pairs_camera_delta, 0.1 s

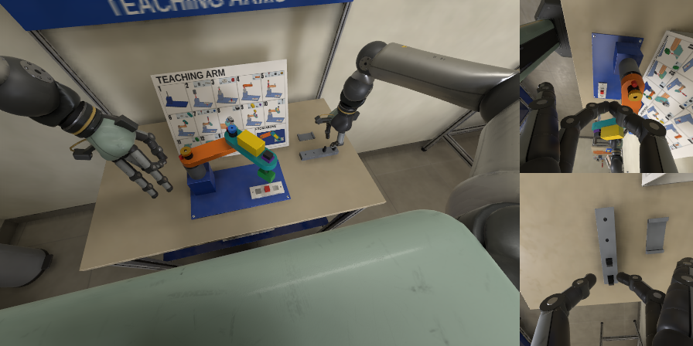R 284 -133 733, 0 51 86, -20 -85 49, 29, tips 0 -24 145, 23 100 131, 0 23 147, -23 102 129. L -244 -31 452, 40 38 84, -23 -84 49, 0, tips 0 11 142, 23 -83 144, 0 -1 143, -23 -85 142. Base. Camera 1486, 0 -50 -86

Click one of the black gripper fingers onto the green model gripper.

R: position x=+0 y=+0 z=+0 rotation rx=+0.0 ry=+0.3 rz=+0.0 grip=+1 thumb thumb_x=+0 thumb_y=+0 thumb_z=+0 index index_x=+0 index_y=+3 index_z=-3 middle middle_x=+0 middle_y=+0 middle_z=+0 ring ring_x=+0 ring_y=+0 ring_z=+0 | L: position x=+0 y=+0 z=+0 thumb thumb_x=+0 thumb_y=+5 thumb_z=+0 index index_x=+0 index_y=-1 index_z=-1 middle middle_x=+0 middle_y=-4 middle_z=+2 ring ring_x=+0 ring_y=+1 ring_z=+0 | base forward=+0 left=+0 turn_left=+0.0
